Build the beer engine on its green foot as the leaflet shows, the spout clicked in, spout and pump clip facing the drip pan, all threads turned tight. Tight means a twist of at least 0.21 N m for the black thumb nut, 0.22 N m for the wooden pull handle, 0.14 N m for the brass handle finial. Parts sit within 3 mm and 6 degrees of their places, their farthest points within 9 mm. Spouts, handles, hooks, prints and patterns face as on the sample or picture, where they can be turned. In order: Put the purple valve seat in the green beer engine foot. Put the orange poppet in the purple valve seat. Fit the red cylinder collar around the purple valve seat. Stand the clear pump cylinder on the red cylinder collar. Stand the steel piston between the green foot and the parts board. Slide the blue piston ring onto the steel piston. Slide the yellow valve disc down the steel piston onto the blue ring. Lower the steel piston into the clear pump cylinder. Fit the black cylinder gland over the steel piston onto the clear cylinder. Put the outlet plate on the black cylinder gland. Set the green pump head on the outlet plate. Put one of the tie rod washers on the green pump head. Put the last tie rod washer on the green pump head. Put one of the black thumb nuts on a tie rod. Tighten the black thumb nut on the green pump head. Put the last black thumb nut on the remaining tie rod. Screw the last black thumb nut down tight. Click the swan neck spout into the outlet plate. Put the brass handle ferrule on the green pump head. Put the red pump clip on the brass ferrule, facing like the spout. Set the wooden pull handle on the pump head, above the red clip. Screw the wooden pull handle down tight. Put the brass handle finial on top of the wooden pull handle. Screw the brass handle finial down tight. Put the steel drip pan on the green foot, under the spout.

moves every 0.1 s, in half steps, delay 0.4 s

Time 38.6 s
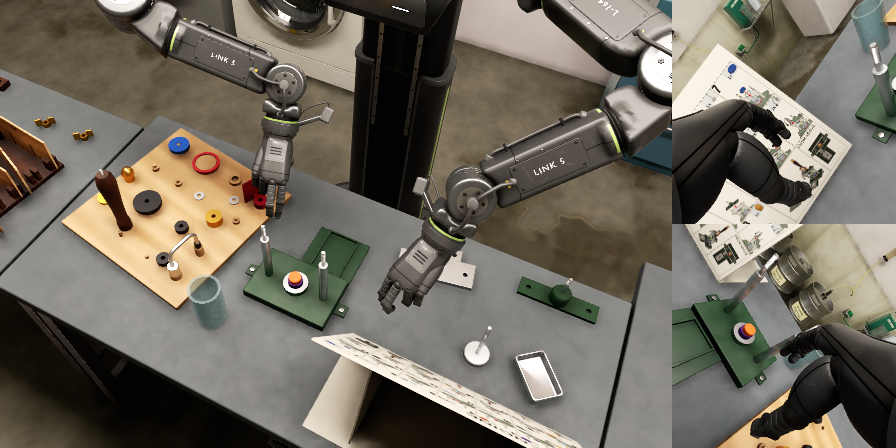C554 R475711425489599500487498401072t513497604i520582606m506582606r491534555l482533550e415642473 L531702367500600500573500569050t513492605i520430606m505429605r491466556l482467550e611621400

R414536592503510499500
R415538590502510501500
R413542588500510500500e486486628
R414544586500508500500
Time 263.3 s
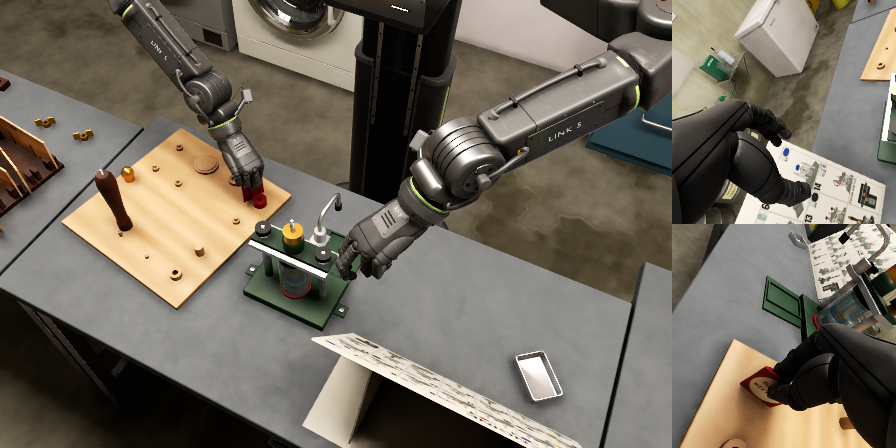C554 R463730445500600500564500424000t513531604i520543606m505543605r492534555l482533550e404641502 L516665357500600500592500540050t512492604i520430606m505429605r492466556l482467550e603603397

R509450486500510500500
R517432472500520500500i498494497r500500498l500500498
R527418454500532500500e500492485
R533412441500540500500r500500498l500501498e504496468
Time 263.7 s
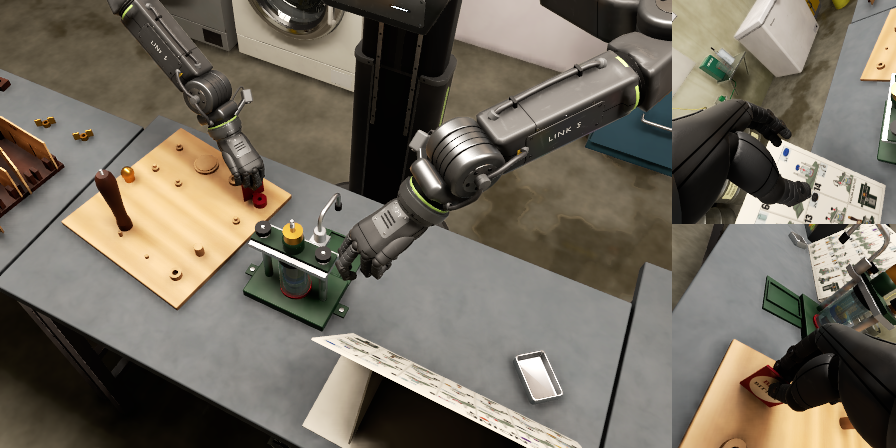C554 R463730445500600500564500424000t513532604i520543605m506543605r492534552l483533547e404640502 L516665357500600500592500540050t512492604i520430606m505429605r492466556l482467550e603603397

R538410434500544500500
R541410431498546499500
R541410431498548499500r499501499l500501499
R541410431498548499500
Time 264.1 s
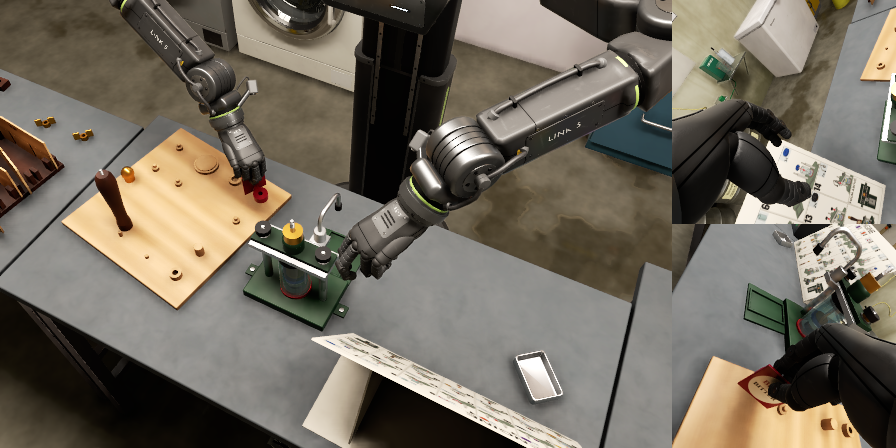C554 R465720440500600500556500417000t513532604i520543605m505543605r492534550l482533545e403638502 L516665357500600500592500540050t512492604i520430606m505429605r492466556l482467550e603603397

R538410432499546502500e530486407
R540412433499546502500
R541410431499546502500r500501499l500501499e545462393
R541410431500546500500e552436391
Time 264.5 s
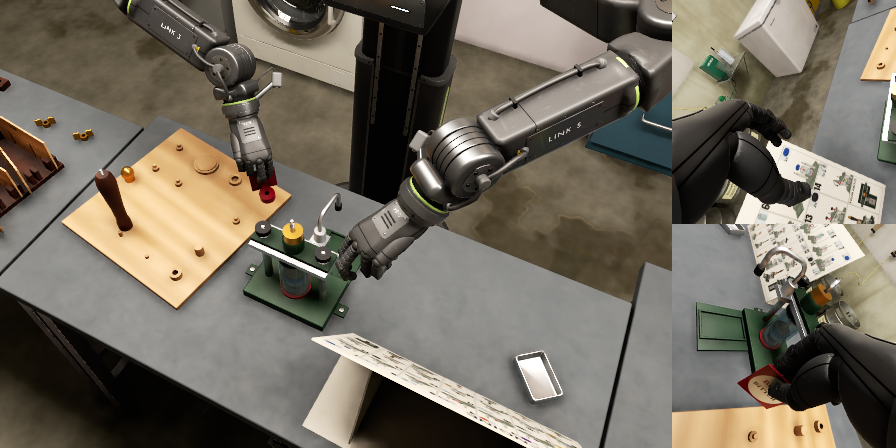C554 R472704429500600500532500405000t513532604i520544605m505543605r492534549l482534544e405638493 L516665357500600500592500540050t512492604i520430606m505429605r492466556l482467550e603603397

R539412431500546500500e557404392
R538416432498546499500e568386400 Le498500499
R538434434497546501500e577392411
R537456438497544501500e583410424
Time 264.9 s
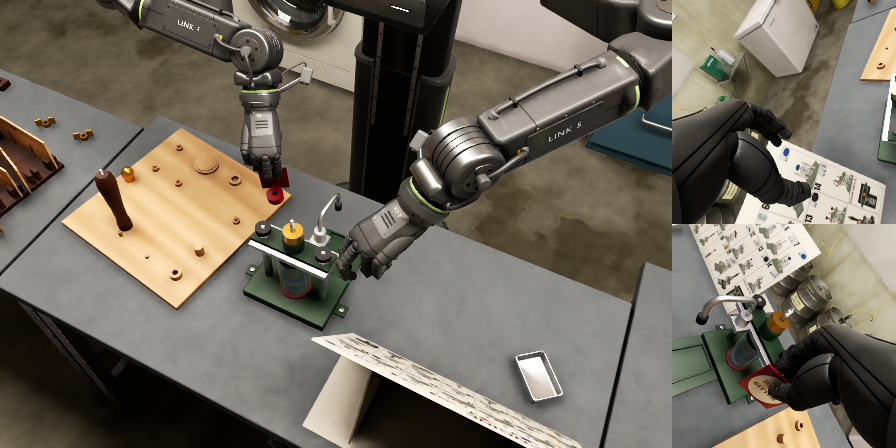C554 R479687415500600500501500400000t513532604i520544605m505543605r491535547l482535543e413632471 L516665357500600500592500540050t512492604i520430606m505429605r492466556l482467550e603603397

R528488450499536502500e571444441
R520512464500526500500e555468459
R510516482e533486477
R502512494e516492490
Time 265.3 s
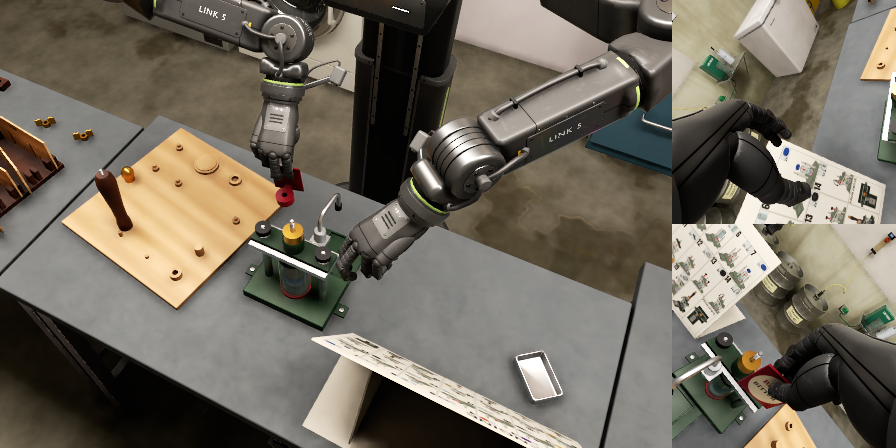C554 R486674403500600500474500404000t513532604i520544605m505543605r491535547l482535542e426614455 L516665357500600500592500540050t512492604i520430606m505429605r492466556l482467550e603603397

Re505498497
hold
hold
hold
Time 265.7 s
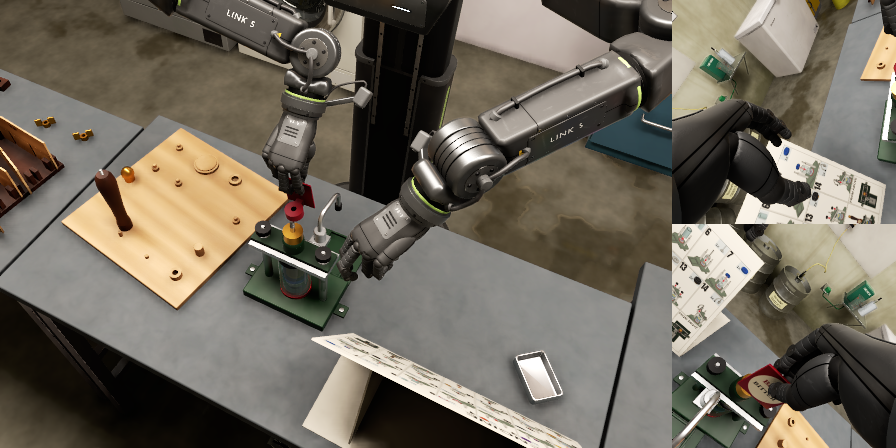C554 R490675396500600501460500408000t513532604i520544605m505543605r491535547l482535542e433610450 L516665357500600500592500540050t512492604i520430606m505429605r492466556l482467550e603602397

hold
hold
R498498506
hold
Rt500513495i498494498m500492496r500501500
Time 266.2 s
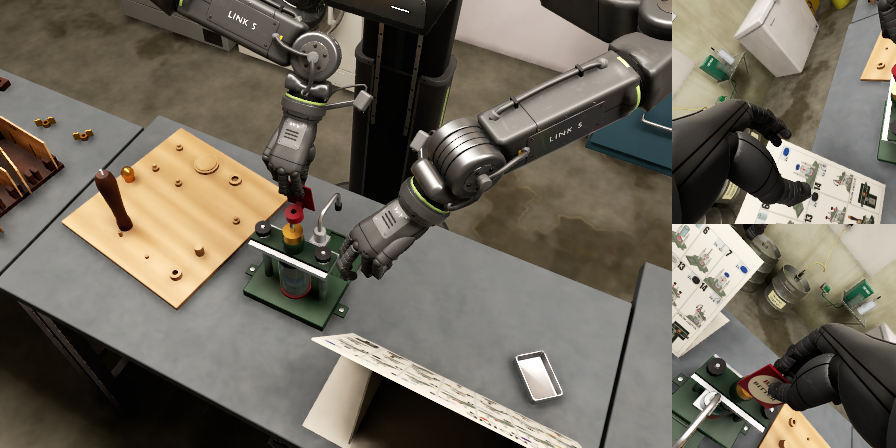C554 R490676396500600500460500408000t513532604i520544605m505543605r491535547l482535542e433610450 L516665357500600500592500540050t512492604i520430606m505429605r492466556l482467550e603603397

hold
hold
R498500499496494507500e509482497
R497502497494486513500e519468493
R498504499494488513500
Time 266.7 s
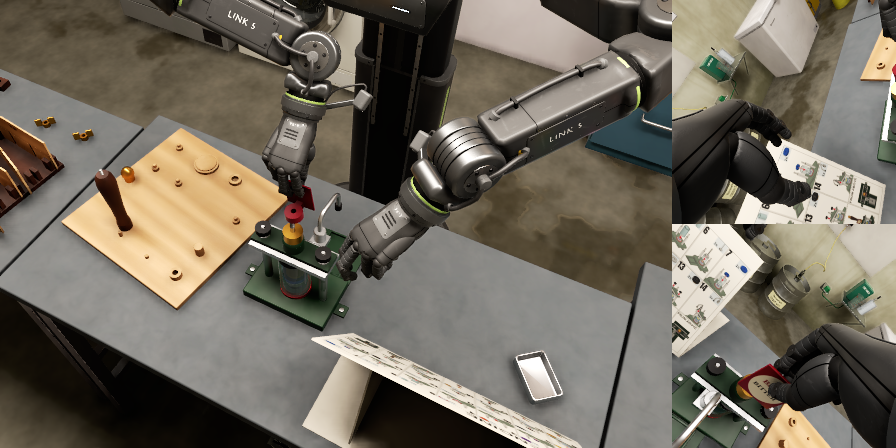C554 R490676396500600500460500408000t513532604i520544605m506543605r492536547l482535542e433610450 L516665357500600500592500540050t512492604i520430606m505429605r492466556l482467550e603603397

R499506502e516474495
R499508502e512484495
R497508501e509486497
R497510501e508494496
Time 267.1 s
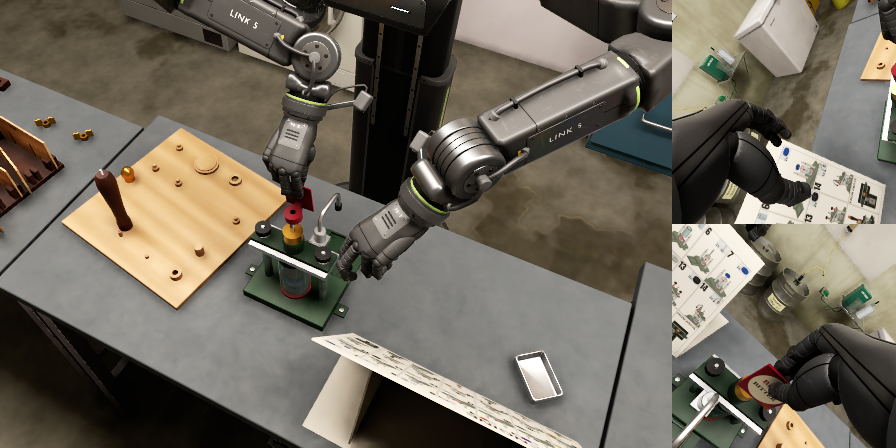C554 R489676396495600498464496407000t513532604i520544605m507543605r492536547l482535542e435606449 L516665357500600500592500540050t512492604i520430606m505429605r492466556l482467550e603603397

R499512504
hold
hold
hold
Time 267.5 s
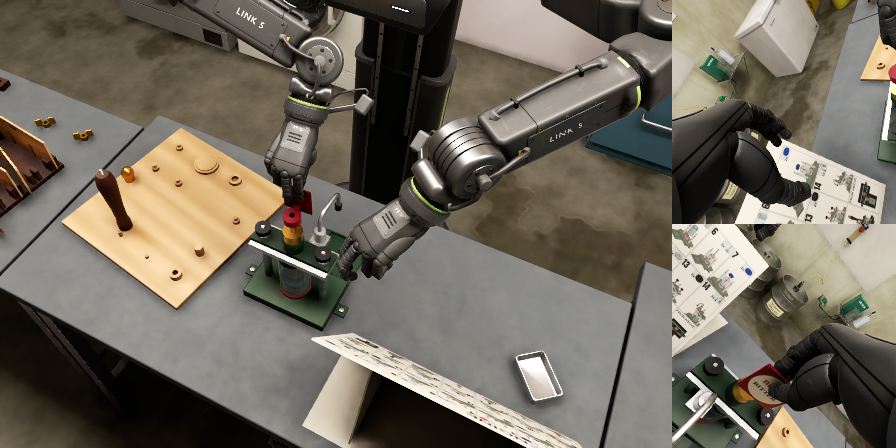C554 R489677395494600497466495406000t513532604i520544605m507543605r492536547l482535542e437604449 L516665357500600500592500540050t512492604i520430606m505429605r492466556l482467550e603603397

hold
hold
R499512502
R499524502
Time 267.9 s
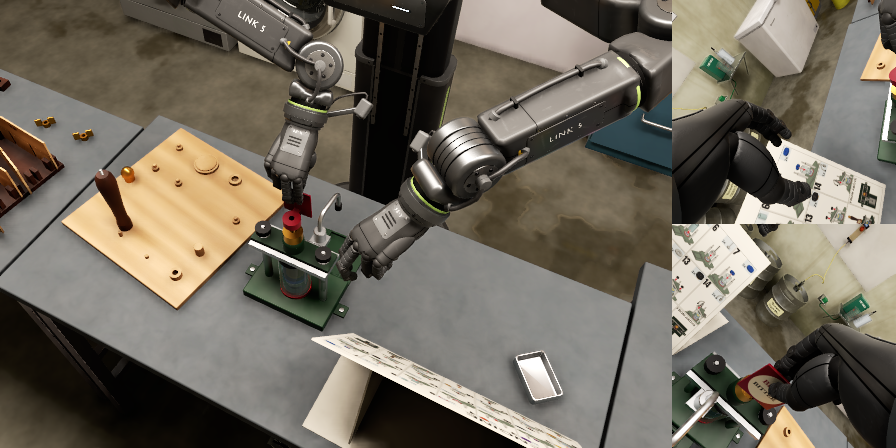C554 R489679395494600497466495406000t513532604i520544605m507543605r492536547l482535542e437604448 L516665357500600500592500540050t512492604i520430606m505429605r492466556l482467550e603602397

R499528502t501513495m498492495
R499522504t501510496i499496498m498494496
R499514504t500504499i500499500m499498499
Rt500499500i500501500m500501500
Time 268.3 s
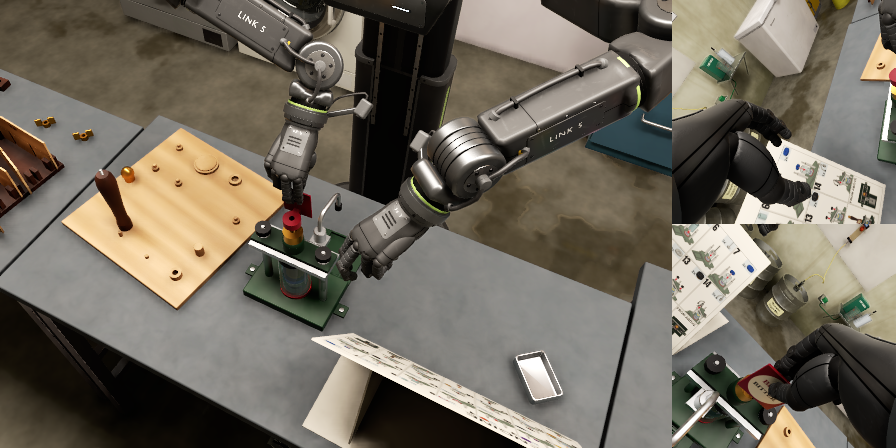C554 R489679395494600497465495406000t513532604i520544605m507543605r492536547l482535542e437604448 L516665357500600500592500540050t512492604i520430606m505429605r492466556l482467550e603602397

Rt500499500i500501500m501501500
Rt500498500i500502500m501502500
Rt500498500i500502500m500502500
Rt500495500i500507500m500507500r500499501l500499501
